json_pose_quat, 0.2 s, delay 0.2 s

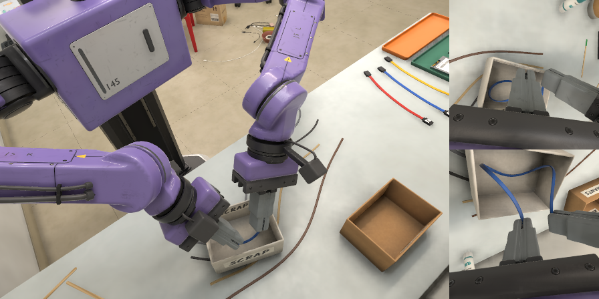R 562 -110 123, 45 30 -84, 6 93 36, 1. L 576 -59 129, 27 -49 -83, -37 -85 38, 2. Camera 711 -197 591, -50 35 -79, 69 71 -12
{"right": {"position": [0.562, -0.110, 0.123], "rotation": [0.223, 0.073, 0.957, 0.173], "gripper": 0.001}, "left": {"position": [0.576, -0.059, 0.129], "rotation": [0.229, 0.944, -0.154, 0.181], "gripper": 0.002}}

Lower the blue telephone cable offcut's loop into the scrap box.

{"right": {"position": [0.546, -0.088, 0.072], "rotation": [0.141, 0.108, 0.975, 0.136], "gripper": 0.004}, "left": {"position": [0.562, -0.025, 0.116], "rotation": [0.250, 0.947, -0.158, 0.122], "gripper": 0.005}}
